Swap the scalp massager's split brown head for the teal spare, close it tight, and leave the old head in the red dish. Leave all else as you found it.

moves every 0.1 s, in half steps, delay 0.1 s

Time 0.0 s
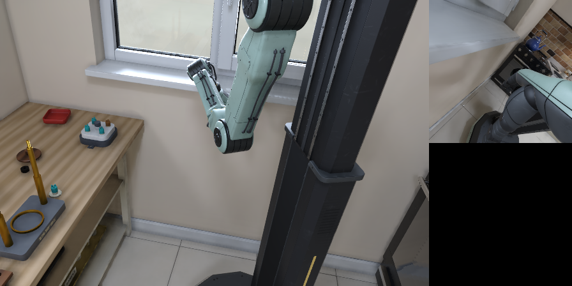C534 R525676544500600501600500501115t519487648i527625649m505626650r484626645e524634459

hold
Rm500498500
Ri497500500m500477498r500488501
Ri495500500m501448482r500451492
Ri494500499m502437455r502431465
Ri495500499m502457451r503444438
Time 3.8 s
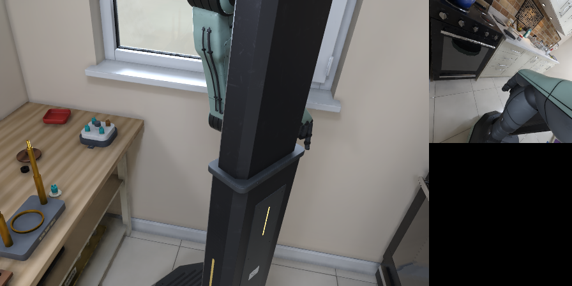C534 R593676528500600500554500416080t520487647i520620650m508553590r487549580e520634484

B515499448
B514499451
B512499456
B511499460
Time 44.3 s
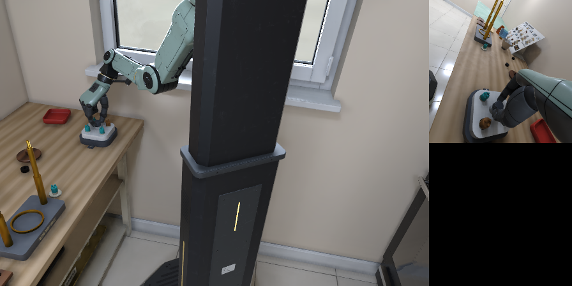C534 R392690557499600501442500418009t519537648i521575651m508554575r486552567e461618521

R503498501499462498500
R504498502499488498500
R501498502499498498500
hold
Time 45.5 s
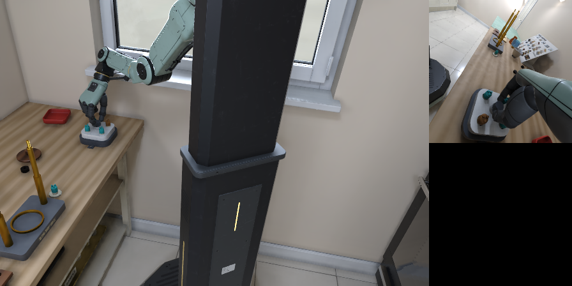C534 R392690558500600500451500413012t518535648i521578651m508554575r486552567e458616524

R500500500500582500500t500496500i499503499
R500500500501582502500t500498500
R502502499501578502500
R502502499501574502500i500501500m500499502r500499502
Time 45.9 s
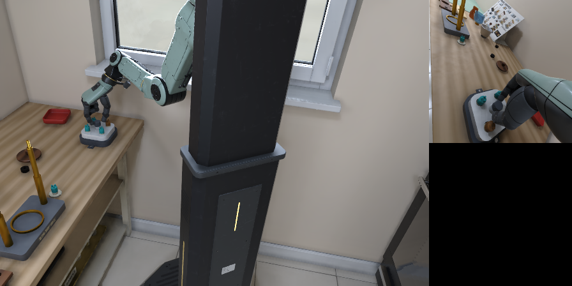C534 R392689558501600500407501463017t518532648i520582650m508554575r486552567e475630506

R499502498501568502500t501500500m500499507r500498506
R499502498501564502500i500499500m500498508r500499506
R500502500500562500500m500498506r500499507
R500502500502560499500m500498504r500499506
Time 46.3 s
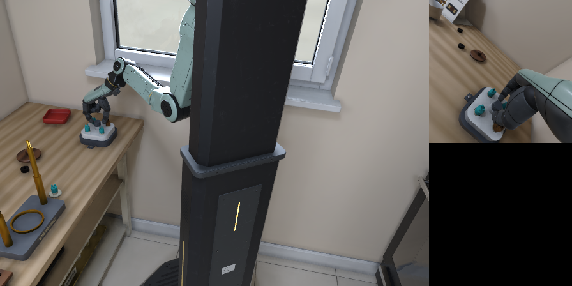C534 R392689558500600500400500509016t519532648i520582650m508552582r486550572e481634497

R499500498503556501500m500500503r500499505
R499502498503552501500m500500503
R500502500502552499500
R500502500500552500500m499501502
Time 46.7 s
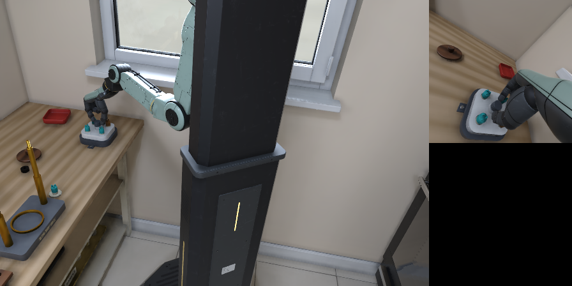C534 R392689558500600500416500555015t519532648i520581650m509551587r486549579e485636489

R499502498500552500500
R499502498502552499500m500501502
R500500500501554497500m500501502
R500500500501556497500
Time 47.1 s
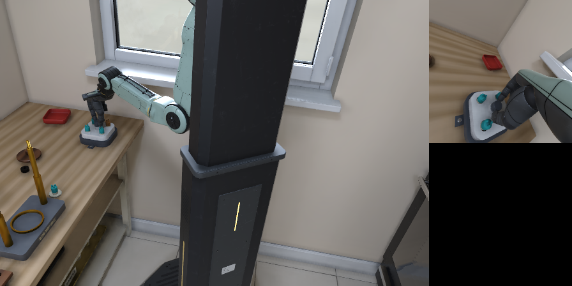C534 R392689558499600500445500583015t519532648i520581650m508552589r486549579e484636487

R497502499502558499500
R497502499500560500500
R500502500499564498500
R500500500499570498500
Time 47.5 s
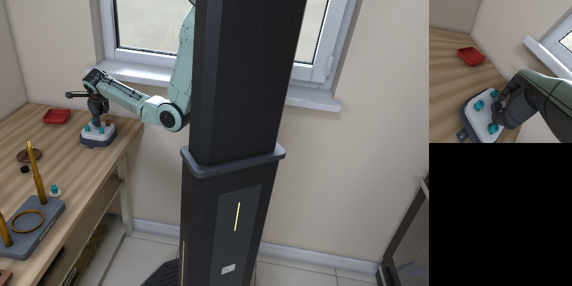C534 R392689558499600500488500599016t519532648i520581650m508552590r486549579e475634489

R497500499499574498500
R497500499499578498500
R499500498499582498500
R500500500498582497500
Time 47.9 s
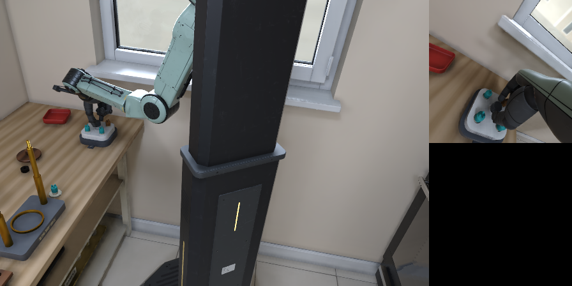C534 R392690558498600500537500593016t519532648i520581650m508552590r486549579e464630492

R500500500498578497500
R500500500498574497500
R500500500498566497500
R500500500497560499500
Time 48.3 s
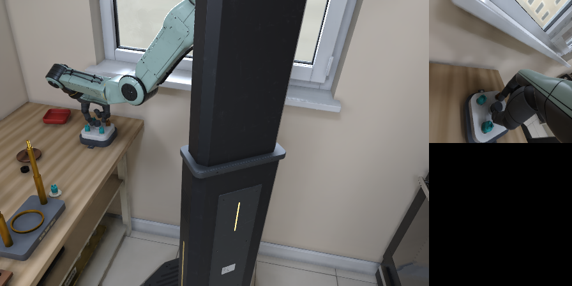C534 R392690558500600501587500550016t519532648i520581650m508552590r486549579e442615503

R500500500497556499500
R501500502497548499500
R500498500497528499500
R502498499
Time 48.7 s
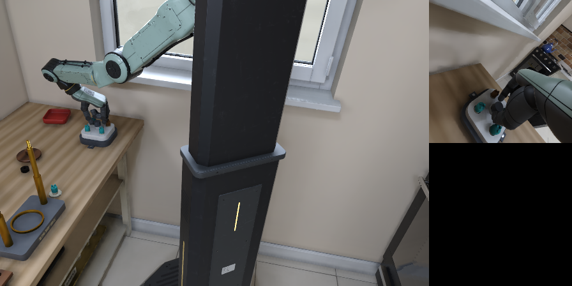C534 R392690558500600501599500516016t519532648i520581650m508552590r486549579e434606510

hold
hold
Rt500499501i500497500
R500500500500498500500i501494500
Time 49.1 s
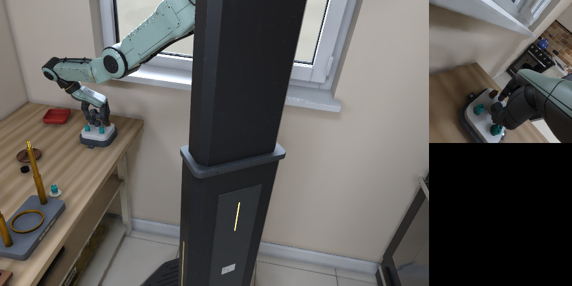C534 R392690557500600500599500512016t519532648i520581650m508552590r486549579e433604512

R500500500500496500500i501494500
R500500500500494500500t501500500i501494500
R500500500500490500500i501494500
R500500500500484500500t501503499i500498499
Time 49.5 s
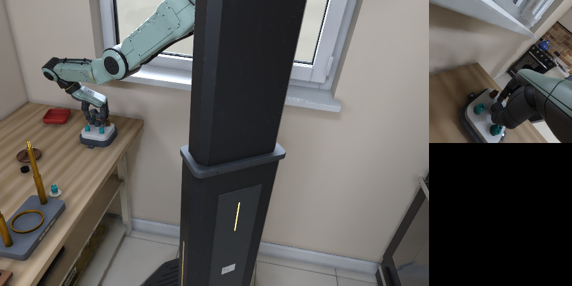C534 R392690558500600500599500515014t519531649i521575651m508552590r486549579e434605511

R500500500501474502500t501510498i501493497m500500499r500500499
R499500498501462502500t501516496i502487495m500499496r500500496
R499500498500448500500t501519495i503482494
R500500500500434500500m500500496r500500497
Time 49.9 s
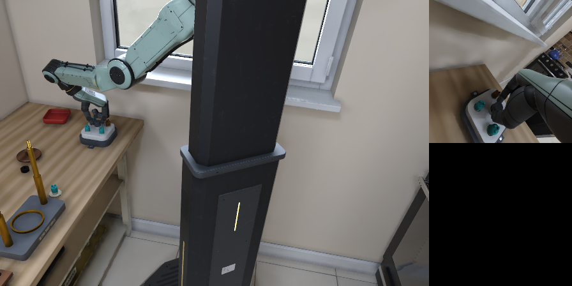C534 R392690558500600500592500539010t520534648i521573650m508552587r486549577e442615504

R502500499500426500500m500500496r500500497
R502500499501420502500m500500496r500500497
R502500499501418502500m500500496r500501497
R502500499503418501500m500500496r500501497
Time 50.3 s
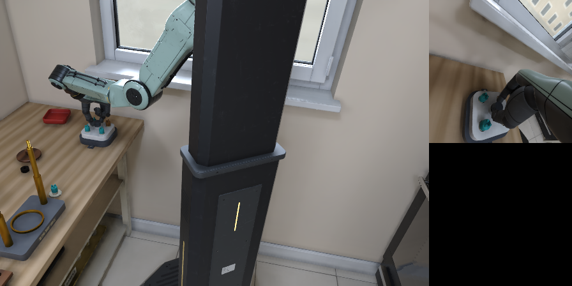C534 R392690558500600499555501583009t520534648i522573650m508552582r486549573e459627494

R502500499503420501500
R502500499501424502500m500500497r500501497
R502500499499430503500
R502500499501434502500t500517495m500501498r500501498
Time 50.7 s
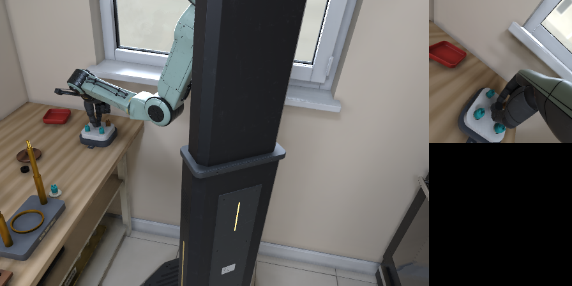C534 R392690558501600500499500600009t521534648i522573650m508552578r486550569e475634489

R502500499501438502500
R503500501498440501500m500502499r500501499
R504500500498442501500
R503500498499444503500
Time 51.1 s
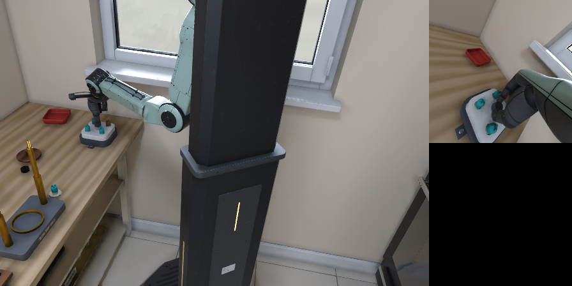C534 R391690558501600500458500591010t521535648i522574650m508553576r486551568e482636488

R502500499499446503500
R503502501498446501500
R504502500498446501500
R504502500498446501500
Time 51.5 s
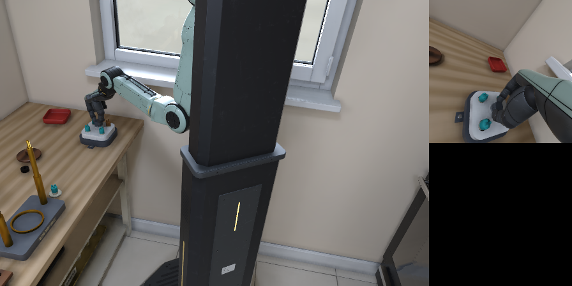C534 R391690558500600501424500565010t520535648i522574650m508554576r486552567e485636488

R503502501498448501500
R503500501497466499500
R503498501499486498500
R503496501
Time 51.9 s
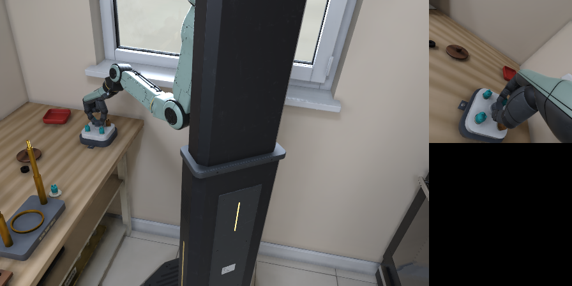C534 R391690557500600501406500535010t520535648i522574650m508554576r486552567e484635492

R503494501
R503494501498502501500
hold
hold
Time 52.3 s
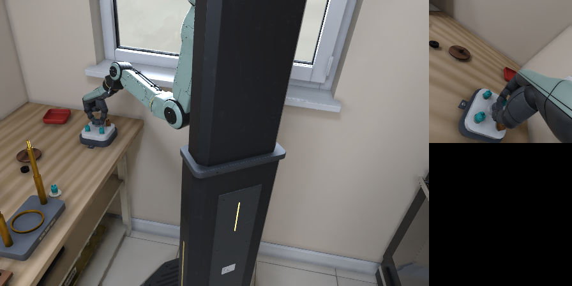C534 R392688557500600501406500533010t519535648i522574650m508554576r486552567e484635492

hold
R497490499
R491482496500506500500
R466482491500520500500
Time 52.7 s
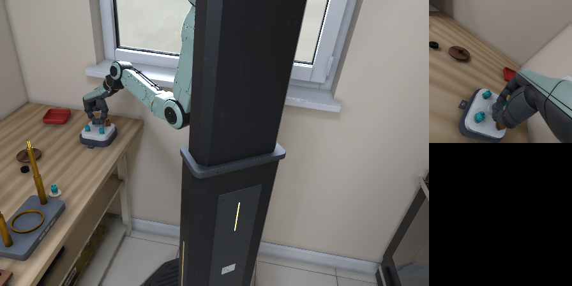C534 R391687557500600500406500534010t519535648i522574650m508554576r486552567e484635492

R442488487499534498500
R428494486500542500500
R425500486500544500500
R427504485500544500500
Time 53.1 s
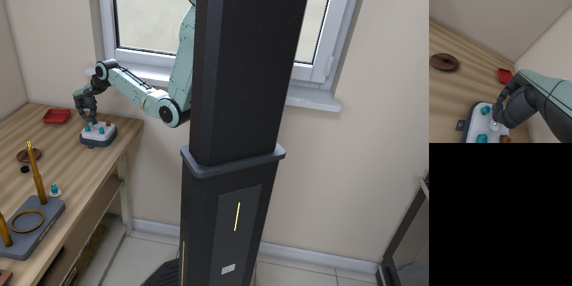C534 R379685555500600500418501558010t519535648i522574650m508554576r486552567e475633493

R427512485501544502500
R427522485501544502500
R448546488503532501500
R471574492503516501500
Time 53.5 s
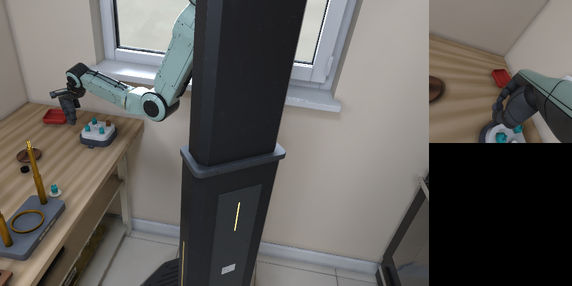C534 R364688552500600499439501579010t519535648i522574650m508554576r486552567e464629494

R491576496500506500500
R500556500t503516496i502481494
R503540501
R503528501
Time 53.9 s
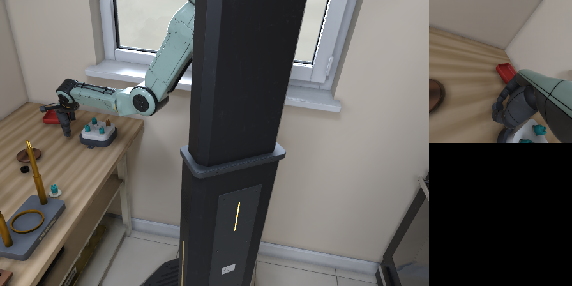C534 R360704551501600500446501584010t519535648i521573650m508554576r486552567e457626495

R502514499
hold
hold
Rt502514496i503485495
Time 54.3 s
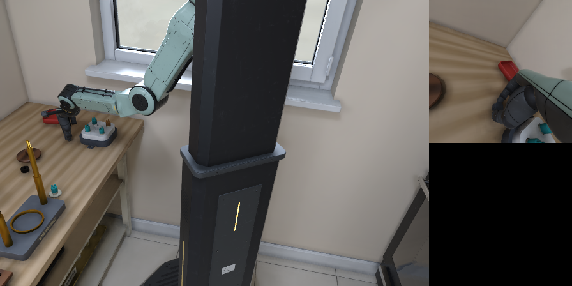C534 R360706551500600500445500584010t520534648i521573650m508554576r486552567e457626495

R500502500500502500500t501506499i501494498
Rt500499500i499500500
R500502500500498500500i499500500
Rt500499500i500501500
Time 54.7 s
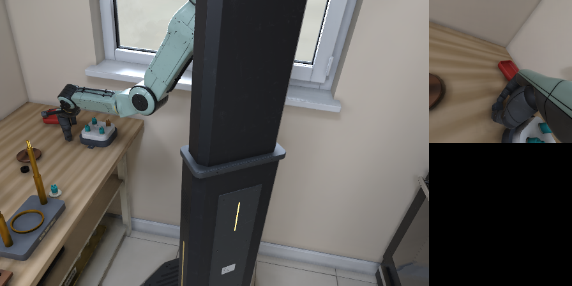C534 R360706551500600500446500584012t520533649i521574650m508554576r486552567e457626495

R501498502
R500488500t500498500i500502500
R500476500t500494500i499507500m500500502r500499502
R500452500i499508500m500498505r500498507
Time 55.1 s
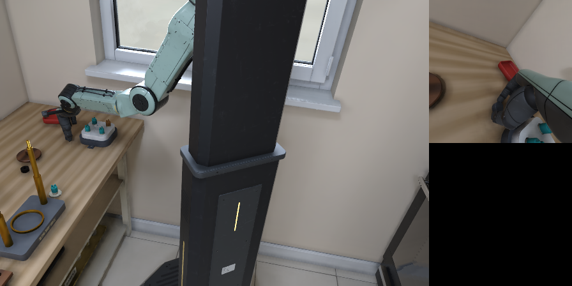C534 R361704551500600500445500584015t520531649i521576650m508554576r486552567e458627495

R503430501500502500500t500497500m500498509r500497508
R511412503500508500500t500501500m500500506r500498508
R525406506500518500500t500502500m500501505r500499505
R551430510499536498500t500502500m500500503r500500503
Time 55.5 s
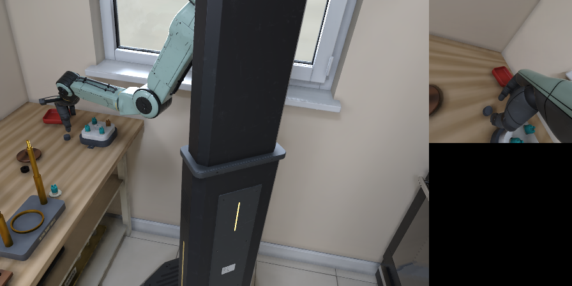C534 R362688552499600500449499586022t520527649i520584650m508553584r486548577e461629493

R575464514499550498500m500500503r500500502
R584488518499556498500m500500503
R584498518499560498500
R582506517501558497500
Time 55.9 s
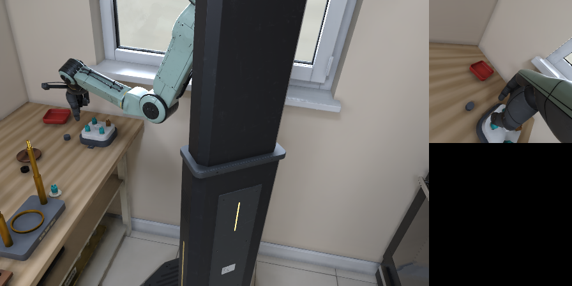C534 R376681554499600500479500598020t520529649i520584650m508553588r486548579e466631491

R573516515501552497500
R547532511501532497500
R519546504501512497500
R504544502
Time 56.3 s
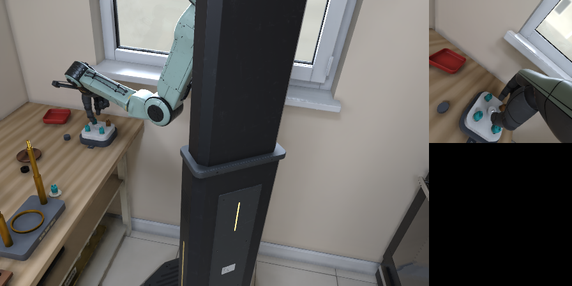C534 R391686557499600500515500599020t520529649i520584650m508553589r486548580e470632490

R500538500
R500530500
R500524500
R500512500
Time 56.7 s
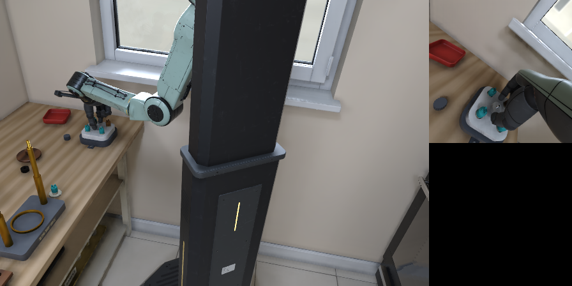C534 R391694557500600500515500599020t520529649i520584650m508553589r486548580e469632491

hold
R500500500
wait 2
R502500499500502500500t500503500i501495500
Rt500505500i501493500
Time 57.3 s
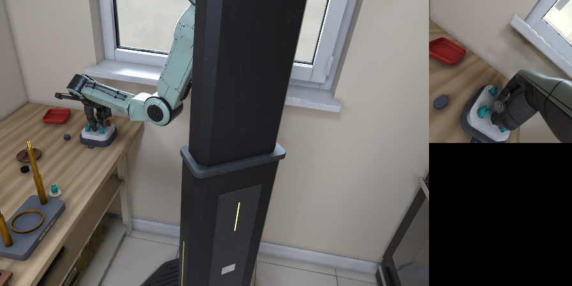C534 R392695557500600500516500599019t520530649i520583651m508553589r486548580e469632490

Ri501493500
Rt500504500i500493500
R502500499500498500500t499500500i500497499
Rt500507498i501491497m500500499r500500499
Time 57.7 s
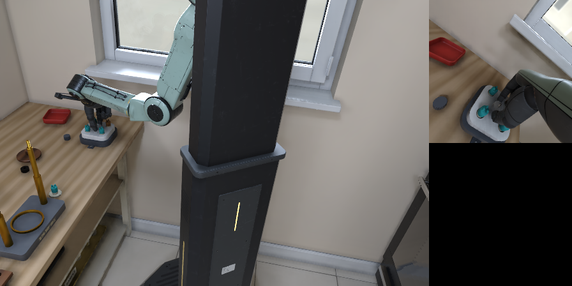C534 R392694557500600500516500599013t520533649i521577651m508553589r486548580e469632490

Rt501515496i502484495m500500496r500500496
R500498500t502520494i503479493
R500488500m500500496r500500496
R500478500m500500496r500500497
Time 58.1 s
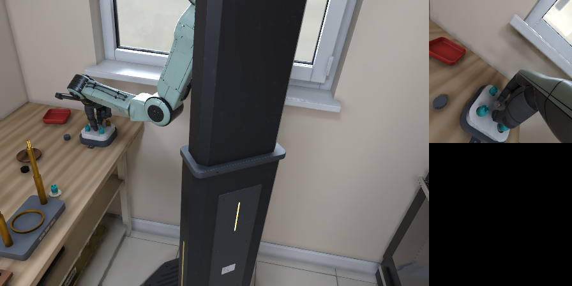C534 R392694557500600500515500599010t520535648i521576650m508553585r486548576e469632490

R500470500m500500496r500500497
R500464500m500500496r500501497
R498462497
R491464486500502500500m500500497r500501497
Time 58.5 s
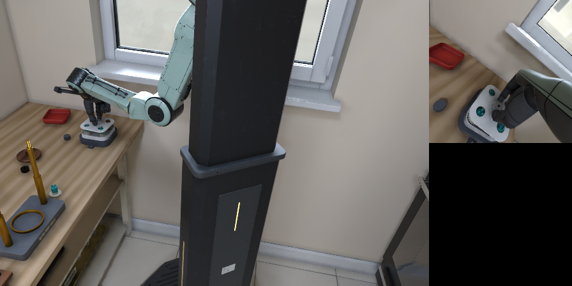C534 R392687557500600500515500599010t520535648i521576650m508553580r486549572e470632490

R475478457499504498500i503479493m500500497r500501497
R457494428499506498500
R445500405500506500500m500501498r500501498
R439500395500508500500
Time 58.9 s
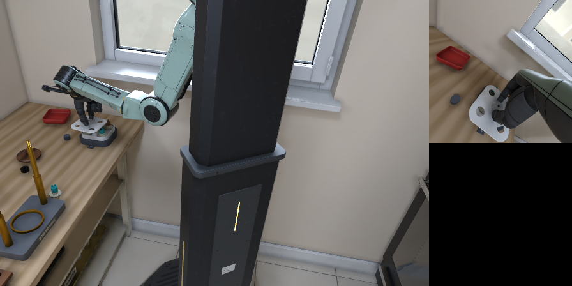C534 R385684545500600500519500598010t520535648i521576650m509553577r486550569e466631488

R438506393500508500500
R442516400498506501500
R458552429497504499500
R477582463
